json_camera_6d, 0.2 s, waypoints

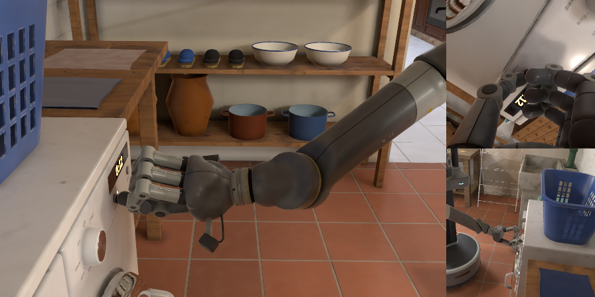R -155 83 765, -98 11 17, -21 -58 -79, 0, tips 0 0 175, 30 14 132, 0 15 133, -30 14 132. Camera 1146, 1 -92 -40
{"arm": {"position": [-0.155, 0.083, 0.765], "rotation": [-0.009, 0.808, -0.589, -0.205, -0.578, -0.790], "gripper": 0.000, "thumb": [0.000, 0.000, 0.175], "index": [0.030, 0.014, 0.132], "middle": [0.000, 0.015, 0.133], "ring": [-0.030, 0.014, 0.132]}}

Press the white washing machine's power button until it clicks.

{"arm": {"position": [-0.156, 0.083, 0.764], "rotation": [-0.008, 0.808, -0.589, -0.205, -0.578, -0.790], "gripper": 0.000, "thumb": [0.000, -0.001, 0.176], "index": [0.030, 0.014, 0.133], "middle": [0.000, 0.015, 0.133], "ring": [-0.030, 0.014, 0.133]}}
